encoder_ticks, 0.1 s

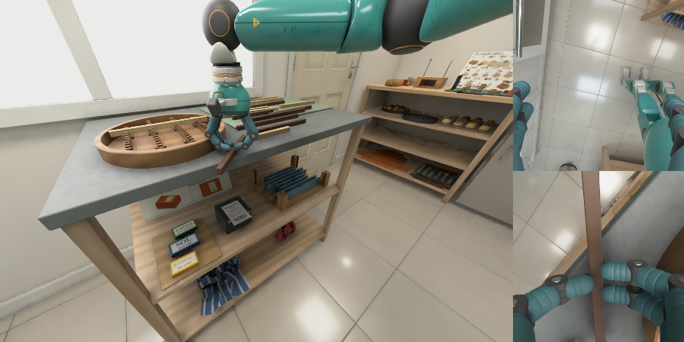R joints 60 63 -50 95 -102 90 -171, 480 -301 12, 0 0 -100, 84 54 0, 6, tips 0 -13 130, 12 10 131, -12 10 131. L joints 61 101 -18 110 -64 114 -52, 320 403 312, 0 -1 -100, 0 -100 1, 126, tips 0 75 145, 12 -74 147, -12 -74 147. Torso joints 480. Base. Head -46 33. Camera 170 -64 195, 59 -61 -54, -72 -70 0
2732,2765,1475,3130,883,3071,100,6,0,-13,130,12,10,131,-12,10,131,2742,3198,1847,3301,1321,3350,1452,126,0,75,145,12,-74,147,-12,-74,147,480,0,0,2048,1526,2418

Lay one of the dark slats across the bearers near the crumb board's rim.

2732,2765,1475,3131,883,3072,100,0,0,-9,127,12,8,129,-12,8,129,2742,3198,1847,3301,1321,3350,1452,126,0,75,145,12,-74,147,-12,-74,147,480,0,0,2048,1527,2418
